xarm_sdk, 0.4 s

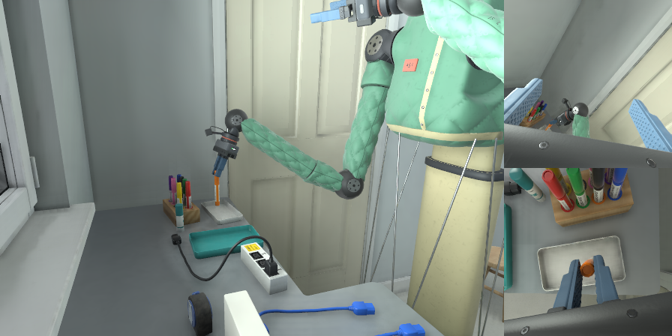R 752 -329 156, 40 5 -91, 13 -99 0, 16. L 579 78 659, 52 -85 -7, -78 -51 36, 110. Camera 1083 837 503, -36 -89 -26, -93 38 0
right.set_servo_cartesian([751.6, -329.2, 156.0, 179.8, -24.1, 7.8])
right.set_gripper_position(124)
left.set_servo_cartesian([579.1, 77.6, 659.5, 101.0, -68.8, 21.3])
left.set_gripper_position(850)

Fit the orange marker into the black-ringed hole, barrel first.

right.set_servo_cartesian([771.8, -327.4, 235.0, 179.9, -24.1, 7.8])
right.set_gripper_position(70)
left.set_servo_cartesian([578.9, 77.9, 659.5, 100.9, -68.7, 21.3])
